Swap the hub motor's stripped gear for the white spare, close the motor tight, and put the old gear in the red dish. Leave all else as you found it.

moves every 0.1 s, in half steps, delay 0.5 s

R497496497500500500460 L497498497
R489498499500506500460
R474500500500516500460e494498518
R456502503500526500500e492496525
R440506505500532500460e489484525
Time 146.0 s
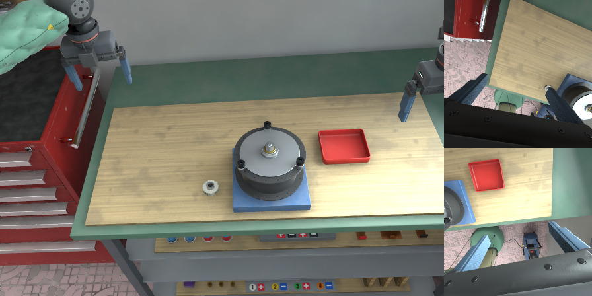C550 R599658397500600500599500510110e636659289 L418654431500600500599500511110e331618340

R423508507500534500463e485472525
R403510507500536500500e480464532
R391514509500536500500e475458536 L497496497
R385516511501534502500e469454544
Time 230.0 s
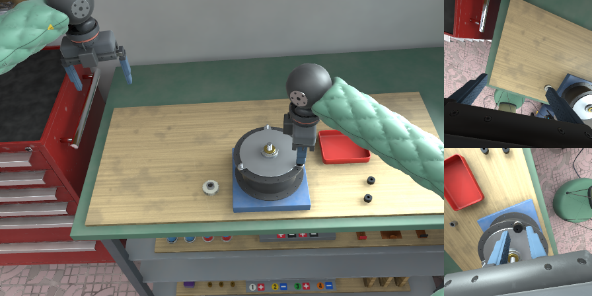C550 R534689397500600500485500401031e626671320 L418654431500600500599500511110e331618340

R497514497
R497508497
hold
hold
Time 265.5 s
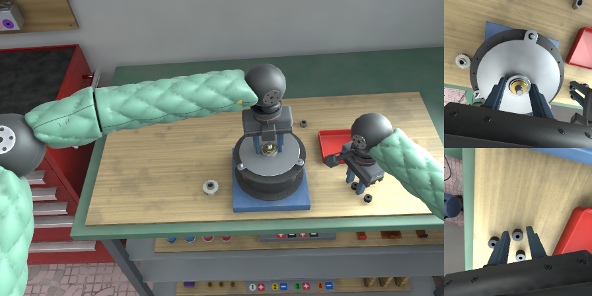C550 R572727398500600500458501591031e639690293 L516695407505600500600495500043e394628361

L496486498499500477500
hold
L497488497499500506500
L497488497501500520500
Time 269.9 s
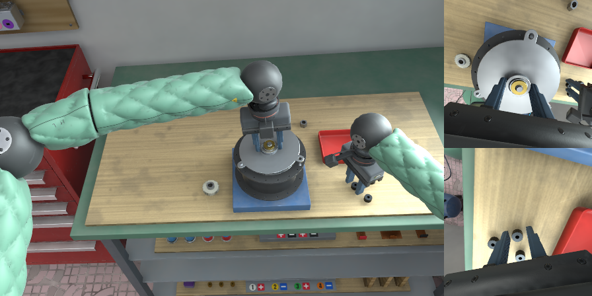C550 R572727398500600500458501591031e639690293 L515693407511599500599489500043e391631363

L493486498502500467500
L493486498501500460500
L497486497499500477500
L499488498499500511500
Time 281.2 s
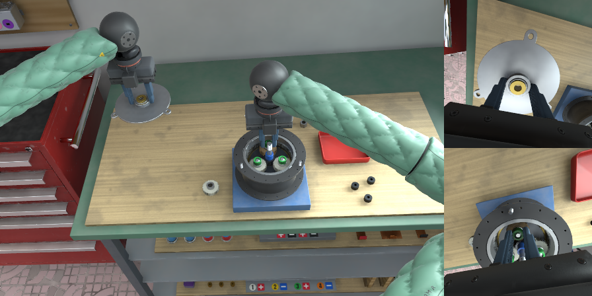C550 R516701417500600500600500500019e613669339 L433682445500600500600500500043e341639357

R508444529e478476518
R520464562
R527496589
R530522602
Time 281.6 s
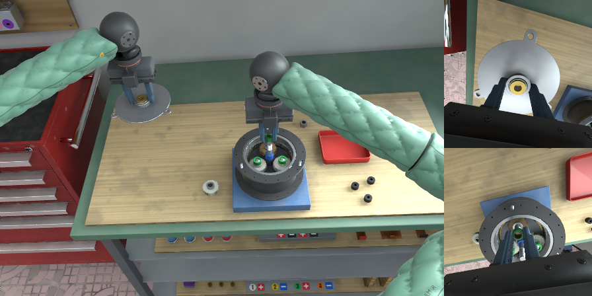C550 R516694417500600500600500500019e612667340 L433682445500600500600500500043e340639357

R531542601e465516542
R529554595
R527566587
R525578578
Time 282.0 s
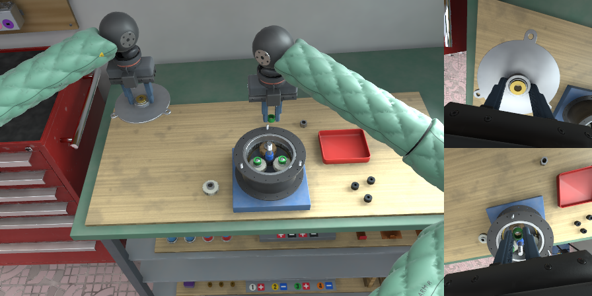C550 R519684426500600499600500500019e608662342 L433682444500600500600500500043e340639357

R520584562e473536533
R514588548e478536526
R510582528e484534521
R503566510
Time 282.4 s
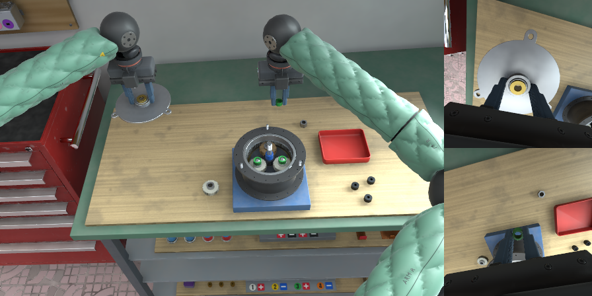C550 R526695449500600499600500500019e602665350 L433682445500600500600500500043e341639357

R501550502
R499538498
R497528497
R497520497
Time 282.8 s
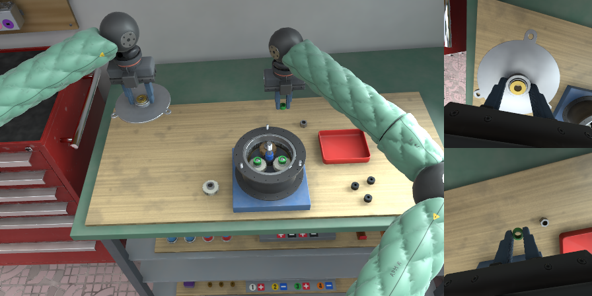C550 R530712461500600499600500500019e598672355 L433682445500600500600500500043e340639357

R499510498
R499504498500500500510
hold
hold
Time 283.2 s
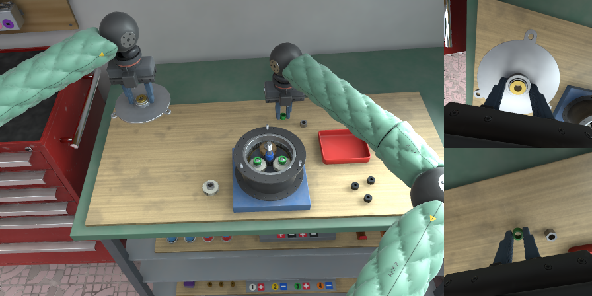C550 R530724463500600500600500500019e599677356 L433682445500600500600500500043e340639357

R497496497
hold
hold
R499488498
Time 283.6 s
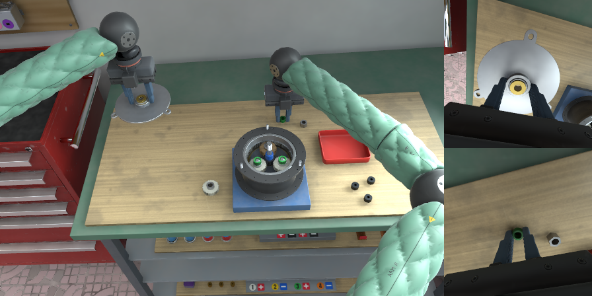C550 R530728463500600500600500500019e599678356 L433682445500600500600500500043e340639357

R499478498
R497468497
R499458496
R498446494e486484509
R495434488e485476510
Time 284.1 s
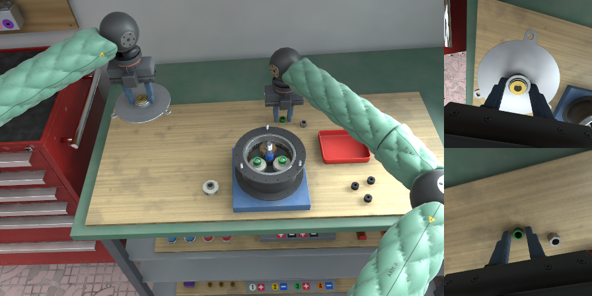C550 R530728463500600500600500500029e599678356 L433682445500600500600500500043e340639357

R491420476e488474507
R488414463e496474498
R482416447
R478418435
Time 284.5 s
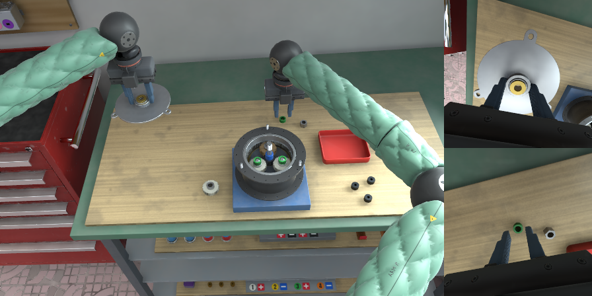C550 R530722463500600500600500500029e599677356 L433682445500600500600500500043e340639357

R473426423
R471436415
R471446408e515484480
R468454407e515484480
